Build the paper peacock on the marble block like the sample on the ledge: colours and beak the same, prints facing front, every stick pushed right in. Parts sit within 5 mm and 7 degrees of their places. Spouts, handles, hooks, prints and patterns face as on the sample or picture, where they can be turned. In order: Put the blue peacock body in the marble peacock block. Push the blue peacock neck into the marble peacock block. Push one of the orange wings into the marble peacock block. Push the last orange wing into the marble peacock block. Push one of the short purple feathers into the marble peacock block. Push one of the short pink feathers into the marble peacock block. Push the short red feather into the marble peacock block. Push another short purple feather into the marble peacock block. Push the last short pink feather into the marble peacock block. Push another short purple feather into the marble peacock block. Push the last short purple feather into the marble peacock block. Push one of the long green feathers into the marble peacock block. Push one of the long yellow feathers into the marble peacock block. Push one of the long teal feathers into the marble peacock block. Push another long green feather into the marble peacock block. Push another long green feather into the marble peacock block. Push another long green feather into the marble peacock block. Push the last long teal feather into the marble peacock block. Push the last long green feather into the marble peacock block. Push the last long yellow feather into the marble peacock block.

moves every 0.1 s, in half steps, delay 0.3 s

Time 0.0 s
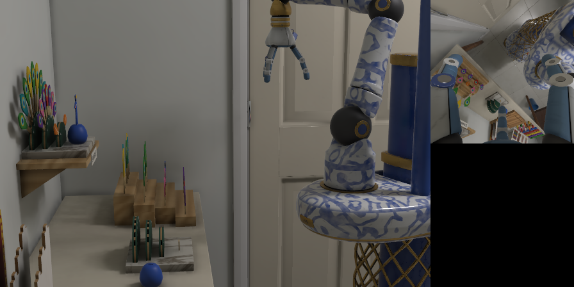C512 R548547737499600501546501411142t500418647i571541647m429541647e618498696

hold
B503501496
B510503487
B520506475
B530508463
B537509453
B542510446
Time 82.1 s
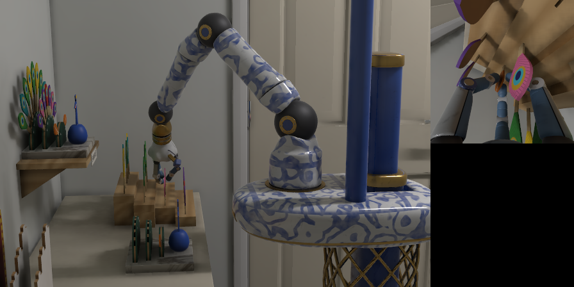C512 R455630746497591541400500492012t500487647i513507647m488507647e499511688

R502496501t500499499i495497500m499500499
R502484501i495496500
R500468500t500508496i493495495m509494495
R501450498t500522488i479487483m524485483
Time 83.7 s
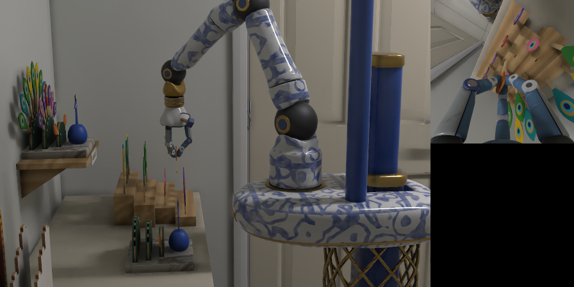C512 R468604721499600506400499492000t500492646i505504646m495504645e525494683

R481540406461500497500e472532546
R477542405460500498500e469538551
R477542405460500498500
R479542405462500498500
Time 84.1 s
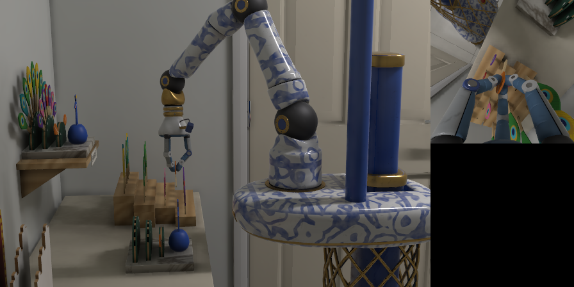C512 R467611699501598478400499492000t500492646i505504646m495504645e522496686

R482544404465500497500
R488544406470500498500
R494540412476500500500
R499532433486500500500
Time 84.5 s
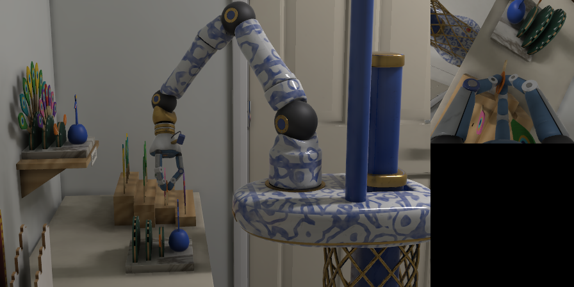C512 R463620678503588452400499492000t500492646i505504646m495504645e515505696

R501522457
R502510480497502500500
R502504494
hold
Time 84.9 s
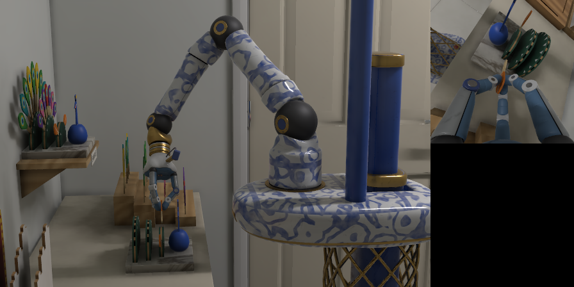C512 R461628659504578438400499491000t500492646i505504646m495504645e507514701

hold
R501500496503502500500
R502504494504504498500
R503506490505504496500
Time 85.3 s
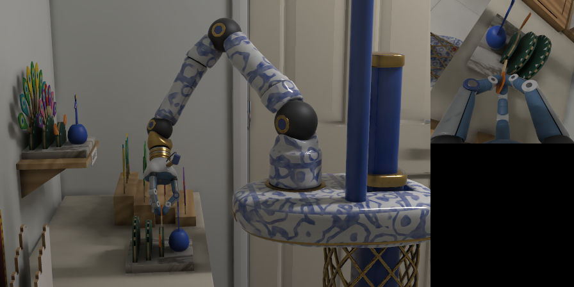C512 R461629657504578437400498492000t500492646i505504646m495504645e506515702

R500508486504502498500
R500510483
R502510484
R502508484
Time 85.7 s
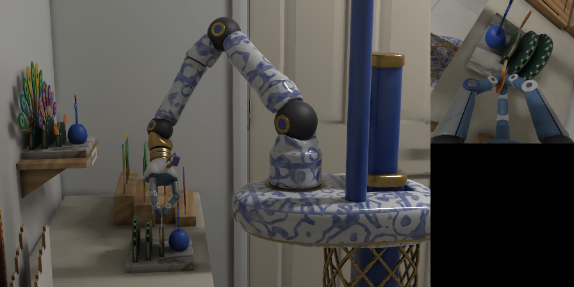C512 R461630655503579439400500494000t500492646i505504646m495504645e506514700

R502510480i466479463
R502510477
R502510477
R502510480
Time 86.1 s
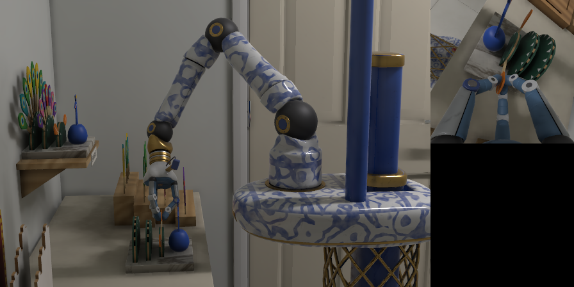C512 R461632653503580440400500495000t500492646i505504645m495504645e504514699

R502508484
R501506488
hold
hold
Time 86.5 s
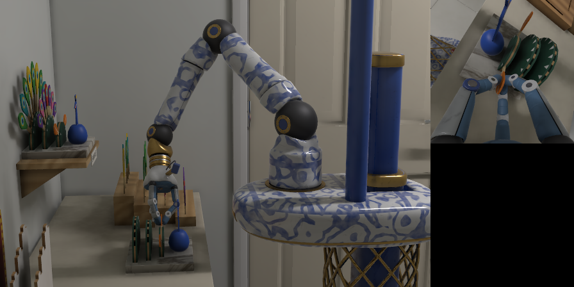C512 R462634649503580440400500495000t500492646i505504645m495504645e502516699

R499502494t500517490i480488484m520487484
R498500499t500500501i499500500m501500500
R497498500t500499500i501500500m499500500
R495498504t500499500i501500500m499500500
R496490517t500499498i501500499m499500499
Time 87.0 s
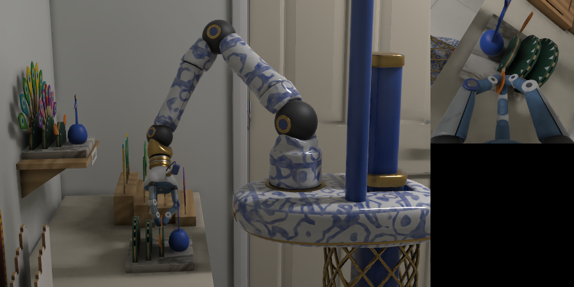C512 R462634649503580440400500494000t500491646i505504646m495504645e502516699

R498480538503500500500t500499498i501501499m499501499
R505470562512500501500t500492499i508505500m492504500
R512464580520500502500t500484500i513507500m486507501
R525462586528498502500t500487501i513507501
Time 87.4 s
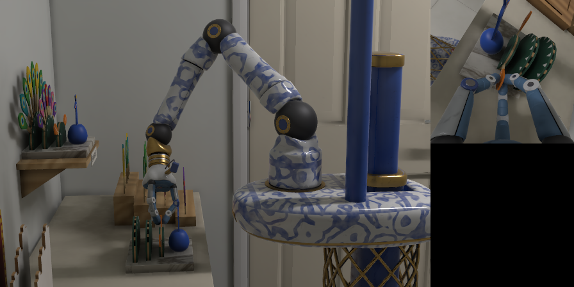C512 R461632651504580440400500494004t500488646i508505646m493505645e503515699

R537462590533498502500t500493501m491504501
R541464591538498502500m495502501
R542468589539498501500t500501500
R534474590536498501500i501500500
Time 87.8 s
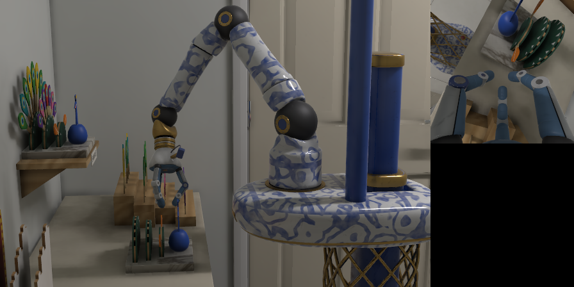C512 R465625669502589454400499494031t500474646i519511646m481511646e511506695

R524478588533496502500
R513484568526498501500
R505490545517498500500
R501496523
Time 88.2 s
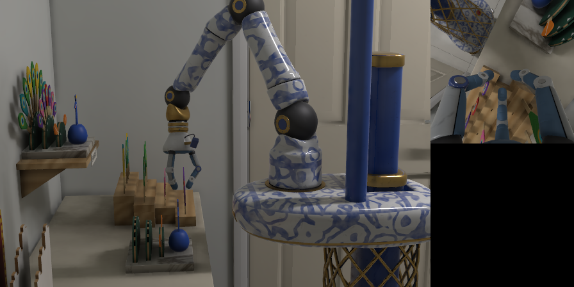C512 R473619689501598479400499493035t500475646i522513647m478513647e521496685

R500500507504500498500
hold
hold
R500512500t500502500i497498500m503498500
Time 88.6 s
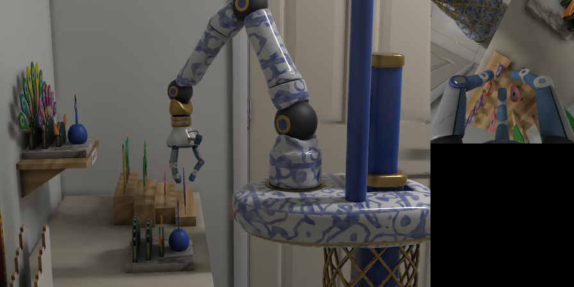C512 R474617698501599489400500491035t500475646i522513647m478513647e523494682

R500524500t500504500i495497500m505497500
R498534499
R500540497t500504501i495497500m505497500
R501540498t500504501i495497500m505497500
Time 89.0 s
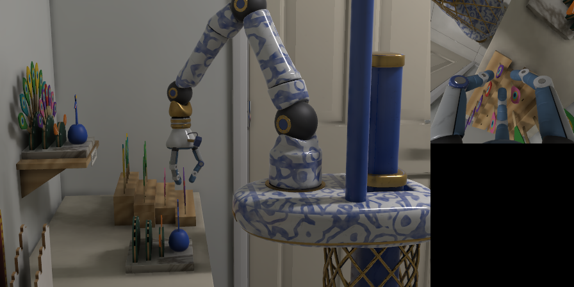C512 R474619698501599489400500492033t500476646i521512647m479512647e522495682

R502538501t500505500i495497500m505497500
R502530501t500506500i495497500m505497500
R502520501t500506500i495497500m505497500
R503508500t500505500i495497500m505497500
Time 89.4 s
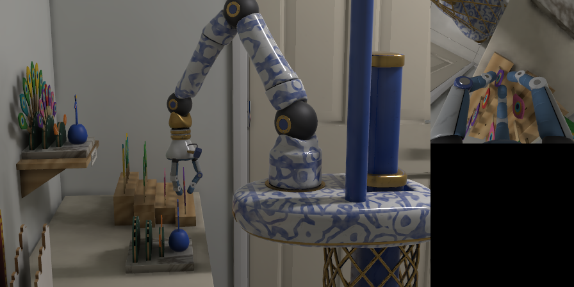C512 R474627698501599489400501492020t500481647i515509647m485509647e517498686

Rt500506500i495497500m505497500
Rt500506499i495497499m506497499
Rt500501499i494497499m506497499
R502500501t500507496i491494494m509494494
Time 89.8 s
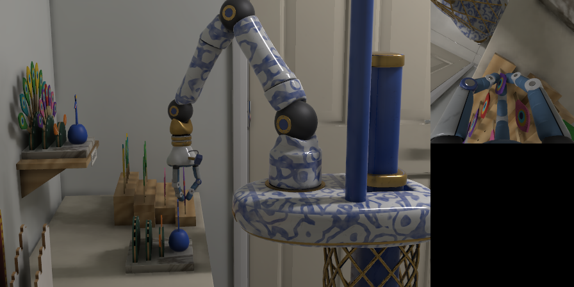C512 R474631698501599489400500492008t500487647i510506647m490506647e515500688

R502498501t500520488i477485481m523485481
R500484500t500531478i466480464m534480464
R500468497t500532475i464479461m536479461
R501460496502500501500t500532476i465480462
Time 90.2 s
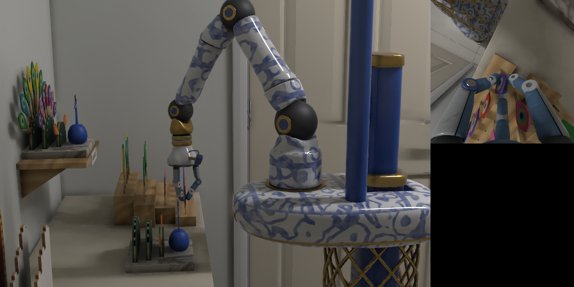C512 R474631698501599489400500492001t500489647i506504647m494504647e515500688

R499458487t500531477
R494456464507500500500i465479463
R494454437512500501500
R494456415516500502500
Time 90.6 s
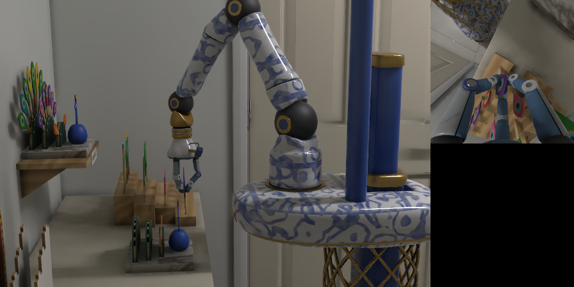C512 R474624697501600490400500492000t500491645i505504645m495504645e518497685

R494462405520500502500
R493470399523500502500
R492474397526500501500
R492478397528500502500
